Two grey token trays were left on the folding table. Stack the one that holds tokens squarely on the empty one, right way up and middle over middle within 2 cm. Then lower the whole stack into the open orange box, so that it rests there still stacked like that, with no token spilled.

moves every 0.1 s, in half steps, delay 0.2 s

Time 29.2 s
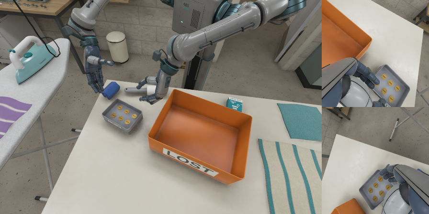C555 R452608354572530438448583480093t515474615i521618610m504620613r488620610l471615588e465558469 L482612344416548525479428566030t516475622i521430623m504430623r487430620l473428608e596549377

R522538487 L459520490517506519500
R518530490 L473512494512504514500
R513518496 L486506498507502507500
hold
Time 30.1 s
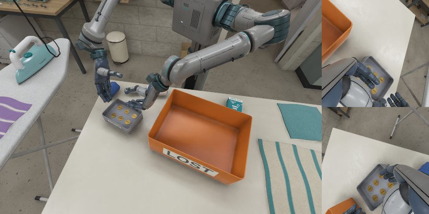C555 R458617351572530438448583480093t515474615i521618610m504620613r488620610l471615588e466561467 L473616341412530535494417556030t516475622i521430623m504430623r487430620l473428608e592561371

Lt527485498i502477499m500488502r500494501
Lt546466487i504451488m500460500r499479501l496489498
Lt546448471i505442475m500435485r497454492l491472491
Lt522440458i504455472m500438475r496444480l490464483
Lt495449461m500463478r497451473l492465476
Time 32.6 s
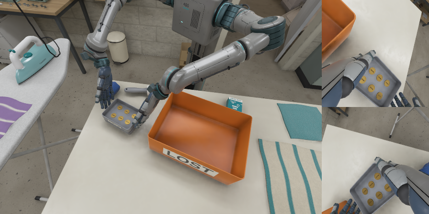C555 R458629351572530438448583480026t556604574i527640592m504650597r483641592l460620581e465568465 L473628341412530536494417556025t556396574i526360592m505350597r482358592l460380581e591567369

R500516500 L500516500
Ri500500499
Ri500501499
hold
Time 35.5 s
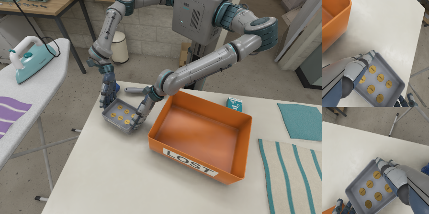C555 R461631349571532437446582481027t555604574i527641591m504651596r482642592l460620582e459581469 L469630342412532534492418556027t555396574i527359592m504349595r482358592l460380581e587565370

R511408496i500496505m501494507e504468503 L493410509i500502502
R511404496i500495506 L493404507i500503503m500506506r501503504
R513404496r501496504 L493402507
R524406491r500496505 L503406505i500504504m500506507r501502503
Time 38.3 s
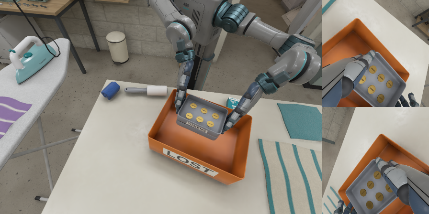C555 R539599327573533440446582480027t555604574i527641591m504651596r482642592l460620581e498563446 L547598321410533529488418556026t555396574i527360592m504350596r483359593l460380581e642589386

Ri500497504m501491510
R515506496i500495506m501490510 L491508509
R515522496m501490511r501494506 L490522511m500510510
R515544496 L490544511r500503504
R517564496m501490511r501495505 L491564509
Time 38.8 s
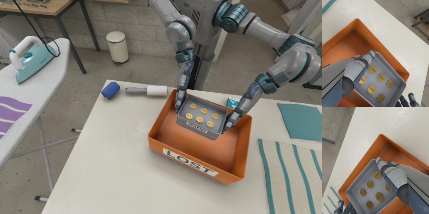C555 R539599327573533440446582480027t555604574i527640592m504650596r482642592l460620581e498563446 L547598321410533529488418557026t555396574i527360592m504350596r483359593l460380581e642589386

R517580496i499496505m501490510r501494506 L491578509
R516588498r501493507 L490590511m500511511r501505505
R516582498r500494506e491550491 L490582511i500505506r501505505
R518570499 L490570513r501505504
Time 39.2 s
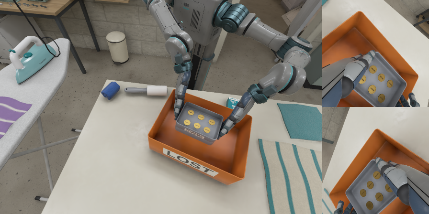C555 R538615326573533440446582480026t555604574i527640593m505650597r483641592l460620581e497568444 L547614321410534529488418557026t555396574i526360592m504350596r482359593l460380581e643594388

R518556499i499497504r500495505 L490554513i500506506r501503502
R518540499m501490510r500496505 L490538513i500505506m501511511r501503503
R519528497i499496505 L490528511i500505506r500501501
R516522498i499494506m501490511 L490524511r500500501
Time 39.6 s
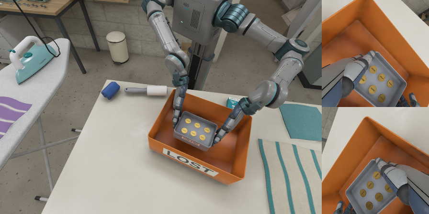C555 R538629327573534440446581480026t555604574i527640593m504650597r482641592l460620581e496575443 L548628321410534529488419557026t555396574i527360592m504350597r483360593l460380581e644596389

R516516498r501494506 L490518511i500504505
R517508496i499495505r501494507 Lm500511512r500501502
Ri500497502m501491510 L490504513m500512512r500503503
R519500497497494493500i500498502m501491509r501495506 Lm500511512
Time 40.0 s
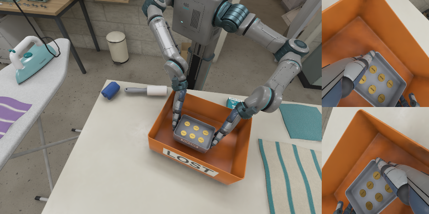C555 R538633327572533440446582480025t555604574i527639594m504649598r482641593l460620581e497577443 L548632321410534529488419557026t555396574i527360592m505350597r483359593l460380581e644596389

Rm501492509 Li499504504r500502503
Ri500496504m501493508 Li498504504
R514500500i500496504m501492508r500495505 L495502509m499510511
R505498505 L503500505i498503503m499510510r499501502
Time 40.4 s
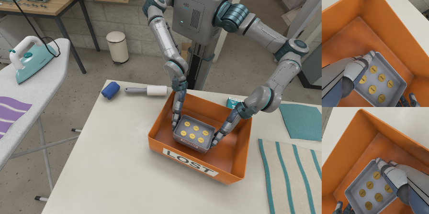C555 R538633327573534440445581480026t555604574i527639593m505650598r483641593l460620581e497577443 L548632321410534528487419557026t555396574i528360593m505350597r483359593l460380581e644596389

R497496508m500493507 L508498501i498505504m499510510r499501501
R493492507i500498503m500492507 L510494499r499501501
R493486505497498493500m500494505r500497503 L510488497i499502501m499509508r500499498
R493480505i500502498 L508480497i501497498r500498497
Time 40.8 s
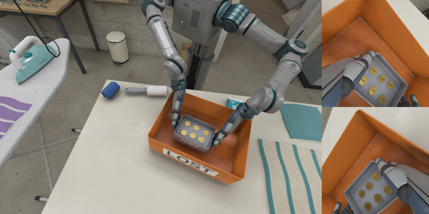C555 R537633328574533441447582479023t555604574i526636596m505646601r483638596l460620581e494576444 L549632320410533530489418556022t555396574i526364596m504354601r482360595l460380581e644597390

R491470505i500504496m500499501r500503497 L508472497i501495496m500504503r500498498
R491460505i500504496r500505495 L508460497m501501500
R491444505m500501499 L509444495m501501501
R493428505m500505495r500503497e490468511 L507428495m501493493
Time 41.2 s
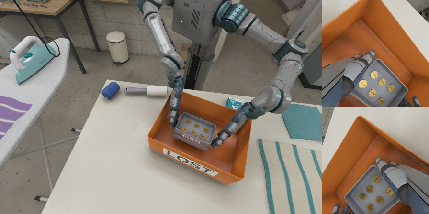C555 R535627329575530441449583478022t555604574i526639594m504643603r483638597l460620581e491572446 L551627319410531531490417555021t555396574i526361594m503360606r482358593l460380581e644597390

R495414503i500501499m500506494e492468511 L505414497m500491492r500499499
R493404503e496466512 L505406497m500492492r501500500
R495416503e501470510 L504418499
R498436502m500501499r500500499 L504436499
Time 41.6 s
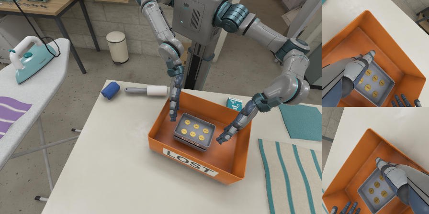C555 R534611330575530441449583478026t555604574i526640592m504648599r482642593l460620581e489564448 L553610319410531531491417555025t555396574i526360592m504352599r482358592l460380581e643593388

R498462500r500501499 L502460498m500499499
R498484498r500499500 L500484498
Rr500500501 L500498498m500499499
R500500500
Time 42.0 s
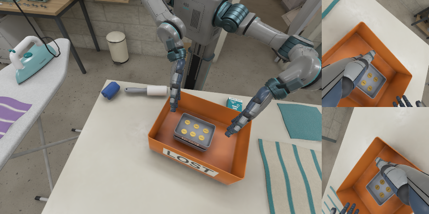C555 R533599330575530441449583478027t555604574i526641592m504650597r482642592l460620581e490561449 L554598318410531531491417555026t555396574i526360592m504350597r483358593l460380581e642590387

hold
Lt502501501i500501501m500501501
Rr500500499 Lt517516510i499508509m500506507r500502502l500500501
Lt522544527i497516515m500515514r501509510l501502503
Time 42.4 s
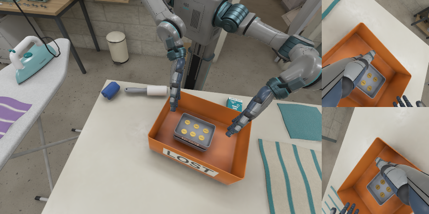C555 R533598330575530441449583478027t555604574i526641592m504650597r482642593l460620581e490561449 L554598318410530531491417555026t555396574i526360593m504349596r483358593l460380581e642590387

Lt504572542i496530522m500531521r503520518l504506508
Lt464587540i496524516m500533518r504530522l508513513
Rr500499500 Lt445573524m500527512r503523515l509514513
Lt451543507i499510504m500517505l506510508
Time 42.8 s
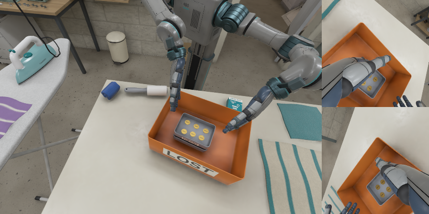C555 R533598330575530441449583478027t555604574i526641592m504650597r482642592l460620581e490561449 L554598318410530531491417555056t573448609i523382612m504372615r485372607l463384586e642590387

Lt476518499i500506503r501508504
Lt490510497l502504503
R495498505r500500501 L495502503498498498500t495495498i500511504m500512501r500515501l502510506
R483494518 L484506512493498495500t497492498i500511504m500513501r500513500l502510506
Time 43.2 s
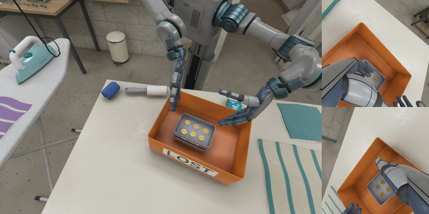C555 R533598330575530441449583478027t555604574i526641592m504650597r483641592l460620581e490561449 L554598318410530531491417555093t520504625i521395618m504394622r487391618l470396596e642590387

R465490535r500501500 L470512522487496490500i500510503m500512500
R446486553 L459518532484494484500t500492499i500511502m500511500r500510499l501509504
R434488565e428476560 L450520539481494477500t500490499i500512501m500511499r500512500l500510504
R429494572e425484568 L445522542480492473500t500490500i500511501m500512500r500513500l500510503
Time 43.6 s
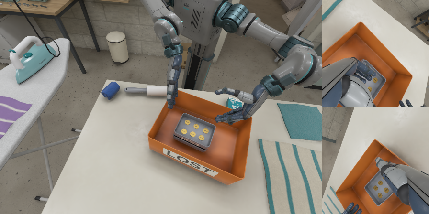C555 R528597336575530441449583478027t555604574i526641592m504650597r483642593l460620581e482556456 L549600321411537527485422560076t515498622i521407622m504408623r487406619l472406602e643591387

R429500572r500500499e431488571 L443522542482492471500t500492500i500512500m500512500r500512500l500511503
R429504572e437494572 L446522541486490472500t500494500i500511500m500512500r500512500l501510502
R427508572e440502576 L448524539488488470500t500495500m500505500r500505500l500509501
R427510572e449508575 L448522539488488470500t500494500i500506500m500505500r500505500l500505501
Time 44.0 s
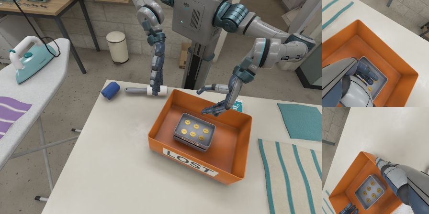C555 R512596351574530440449583478027t555604574i526641592m504650597r482642592l460620581e466553472 L538606330420558515466436569050t515487622i521422623m504422623r487422619l472420607e639583384

R427508572e452510576 L446522539491488468500t500492500r500503500l500503500
R431506569e459514575 L448522537494488469500t500502500m500501500
R441506558e468516564 L450522535497486467500t500494498i499505499m500504499
R457506542e479514547 L451520533497486467500t500498500i500501500m500501500
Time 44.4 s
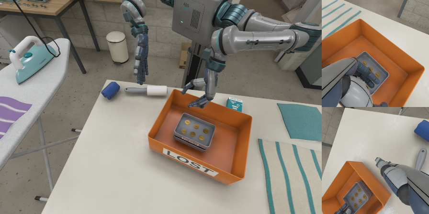C555 R498597365575530440449583478027t555604574i526641592m504650597r482642592l460620581e458554485 L528611337432574504449450570037t515481622i521429623m504428623r487428619l472427608e631571379

R474504525e488508529 L453520531498486469500t500489498i500504499m500503499
R488502510e494504511 L455520530500486472500t499498500i500498500m500499500
L462518525502488474500t500497500i500501500m500501500
L473512518503490482500t500502501i500497500m500499500
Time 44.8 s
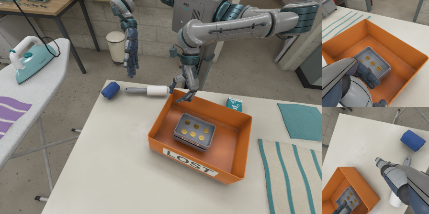C555 R488598376575530441449583477027t555604574i526641592m504650597r482642592l460620581e453556496 L517617346454589495430467564027t515474621i521433623m504431622r487429619l472428608e603553376

L484506512501494490500t500501501i500498500
L493502505501498496500
hold
hold
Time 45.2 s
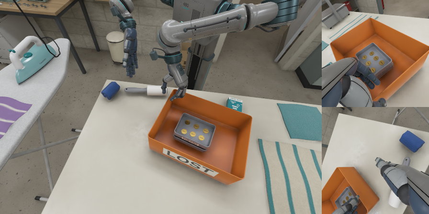C555 R488598376575530441449583478027t555604574i526641592m504650597r482642592l460620581e453556496 L512619349465594493423475559029t515475622i521431623m504430622r487429619l472428608e593550376

hold
L500516500
L500532500
L500538500
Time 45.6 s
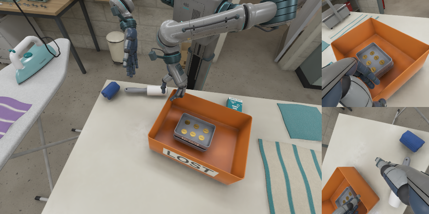C555 R488598376575530441449583478027t555604574i526641592m504650597r482642592l460620581e453556496 L512620349466594494423476559030t515475622i521430623m504430622r487429619l472428607e592550376

L500536500t500495500i500502501m500504501r500505500l500508500
L502534500
L502530500t500495500i500505500m500504500r500505500
L500518500t500495500i500509499m500506500r500505500l500504500
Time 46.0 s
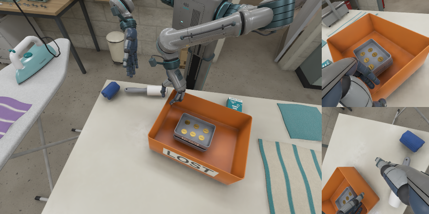C555 R488598375575530441449583478027t555604574i526641592m504650597r482642592l460620581e453556496 L512627349466594494423476559029t515474622i521430623m504431623r487430619l472429608e591552375

Lt500496500i500509499r500505500l500504500
Lt500496500m499505500r500505500l500504500
Lt500496500i500504499m499505500r500505500l500503500
Lt500496500i500505499m500505500r500505500l500503500
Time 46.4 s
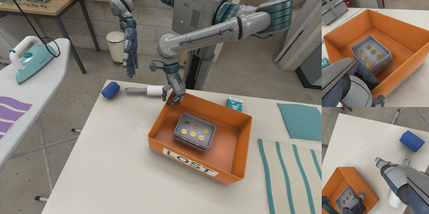C555 R488598375575530441449583478027t555604574i526641592m504650597r482642592l460620581e453556496 L512631349466594494423476559013t515467622i521440622m504438623r487438619l472438608e591554374

Lt500496500i500499500m500505500r500505500l500503500
Lt500495500i500495501m500506500r500505500l500503500
L498498498t500495500i500495501m500506500r500505500l500504500
L497500490500498500500t500495500m500501500l500504499
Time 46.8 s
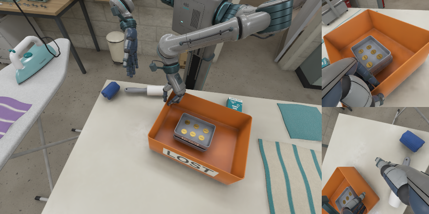C555 R488598375575530441449583478027t555604574i526641592m504650597r482642592l460620581e453556496 L512631349466594494423476559005t515463622i521441622m504444623r487444619l472442608e591554374

L497500479500496500500t500495497i500504499m500503498
L499500467500494500500t502482491i499511497m501506496
L498500459500492500500t504472484i499517495m501511495
L497500453500490500500t505470482i499516494m501512494r500501500
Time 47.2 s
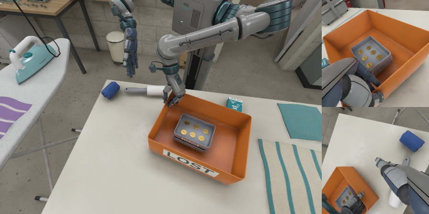C555 R488598376575530441449583477027t555604574i526641592m504650597r482642592l460620581e453556496 L511631346466594493422476557002t515460622i521440622m503445623r487448619l472446607e590555374

L497500451498490500500t504471483i500514495r501506498
L495500449498490500500t504471483i500515495m501513494r501505498l500501500
L495500449500490500500
L498498447500490500500t504470482
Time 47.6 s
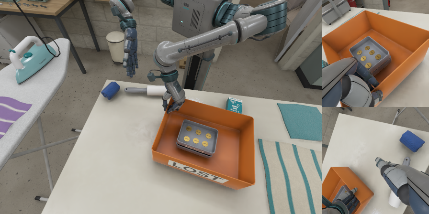C555 R488598376575530441449583478027t555604574i526641592m504650597r482642592l460620581e453556496 L511631336467594490418476551000t516458621i521444621m503446623r488450619l472446607e585556373

L497498449500490502500r500501500
L497498449500490502500
L497498449498490500500
L498498447498490500500
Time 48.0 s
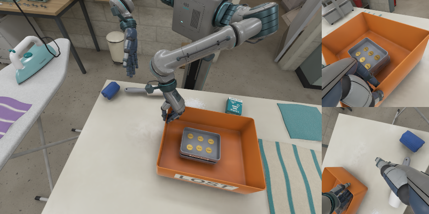C555 R488598375575530441449583478027t555604574i526641592m504650597r482642592l460620581e453556496 L510631324467594488414476545000t517458621i522444621m501448623r488451619l472447607e580559373

L497498451500490502500
L498498457500492502500
L500498462498494500500t502469482
L498498469498494500500r500502499
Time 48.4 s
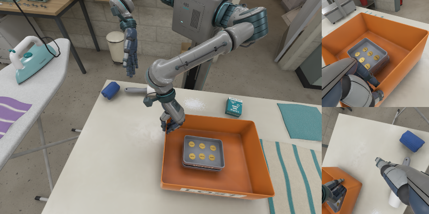C555 R488598375575530441449583478027t555604574i526641592m504650597r482642592l460620581e453556496 L509631313469594486411476538000t517458621i522444621m502449623r488452619l472447607e574563373

L499498478
L499498490500498502500
hold
hold
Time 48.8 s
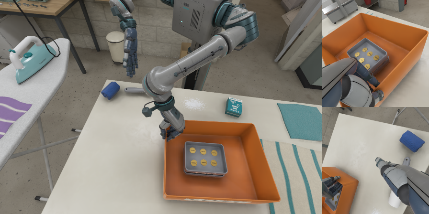C555 R488598375575530441449583478027t555604574i526641592m504650597r482642592l460620581e453556496 L509631307470594484409476535000t517458621i522444621m502449623r488452618l472447607e570565373

Lt501469482
hold
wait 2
L500496498
hold
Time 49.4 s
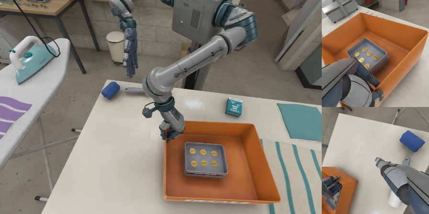C555 R488598375575530441449583478027t555604574i526641592m504650597r482642592l460620581e453556496 L509631307469594484409476534000t517459621i522444621m502449623r488452618l472447607e570565373

Lt500469482m503511494
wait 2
Lt499483492i498508497m502506497r500501500
Lt501500500i500499500m499500500r500501500
Lt500502500i500498501m500498500r500497500l500498500
Lt500504500i501497501m499496500r500496500l499496500
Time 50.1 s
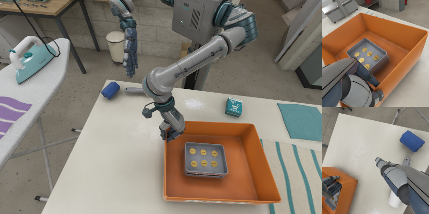C555 R488598375575530441449583478027t555604574i526641592m504650597r482642592l460620581e453556496 L509631307469594484409476534000t517459622i522444621m502448623r487452619l472447607e570565373

Lt499509499i500491501m498486501r500485501l500493501
Lt499524499i500482501m499480500r499479501l499478501
Lt499530500i499474501m501471500r499468501l498471499
Lt499536501i499470498m501472500r500464500l498466494
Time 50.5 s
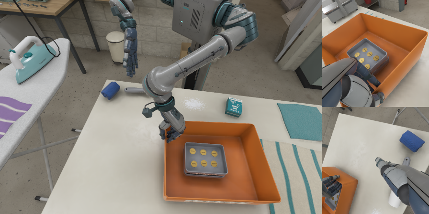C555 R488598376575530441449583477027t555604574i526641592m504650597r482642592l460620581e453556496 L509630307469594484409476534007t517463622i522439622m500443623r487447619l471443607e570565373

Lt499526501i499472495m503471500r499470501l499475492
Lt499518499m503479499r501481500l501485494
Lt500509499l503492496
Lr501494499
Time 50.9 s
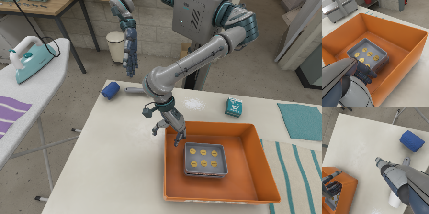C555 R488598376575530441449583478027t555604574i526641592m504650597r482642592l460620581e453556496 L509630307469594484409476534079t515501623i521406622m501408624r486406621l469407603e570565373

Ll501497498
hold
hold
hold
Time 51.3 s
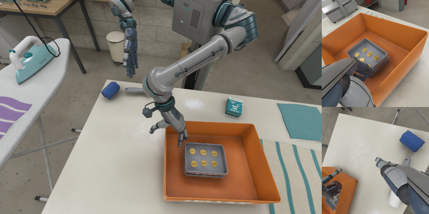C555 R488598376575530441449583477027t555604574i526641592m504650597r482642592l460620581e453556496 L509630307469594484409476534093t515510622i521397619m504396623r487395620l472398598e570565373

L500490500
L500472500
L501450504r500499500
L503432508
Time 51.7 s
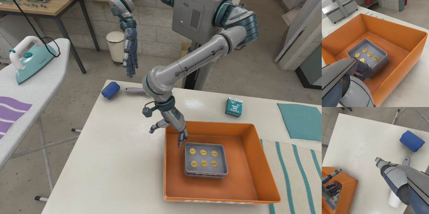C555 R488598375575530441449583478027t555604574i526641592m504650597r482642592l460620581e453556496 L509628307469594484409476534093t515510622i521397619m504396623r487395620l471398598e570564374

L508424525
L515424549
L523432564
L524436568
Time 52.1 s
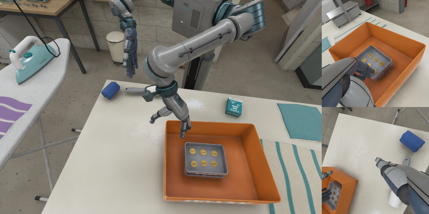C555 R488598375575530441449583477027t555604574i526641592m504650597r482642592l460620581e453556496 L511612312469594484409476535093t515510622i521397619m504396623r487394619l471398598e575554376

L520448559
L514462542
L508480525
hold
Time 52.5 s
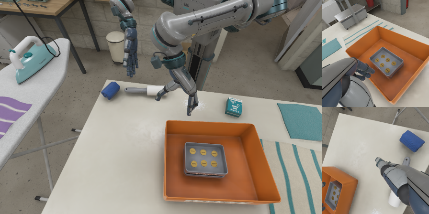C555 R488598376575530441449583477027t555604574i526641592m504650597r482642592l460620581e453556496 L515600325469593483409476535093t515510622i521397619m504396623r487394619l471398598e585545380

L500500502
hold
hold
hold
hold
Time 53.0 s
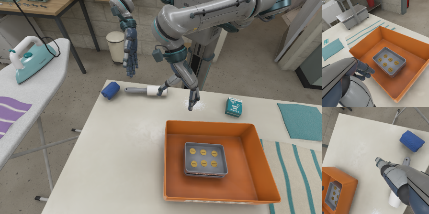C555 R488598376575530441449583478027t555604574i526641592m504650597r482642592l460620581e453556496 L516599326469594484409476535093t515510622i521397619m504396623r487394619l471398598e586544380

hold
L500502500
hold
hold
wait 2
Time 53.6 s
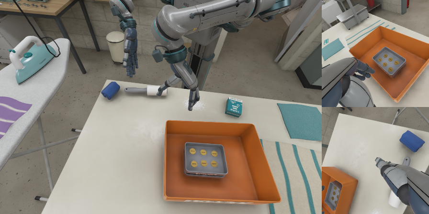C555 R488598376575530441449583477027t555604574i526641592m504650597r482642592l460620581e453556496 L516600326469594484409476535093t515510622i521397619m504396623r487394619l471398598e586544380

hold
hold
hold
hold
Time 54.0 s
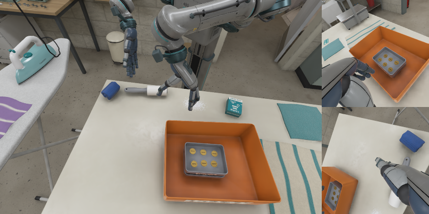C555 R488598376575530441449583477027t555604574i526641592m504650597r482642592l460620581e453556496 L516600326469594484409476535093t515510622i521397619m504396623r487394619l471398598e586544380

hold
hold
hold
hold
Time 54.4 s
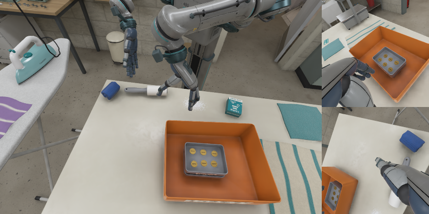C555 R488598376575530441449583477027t555604574i526641592m504650597r482642592l460620581e453556496 L516600326469594484409476535093t515510622i521397619m504396623r487394619l471398598e586544380

done
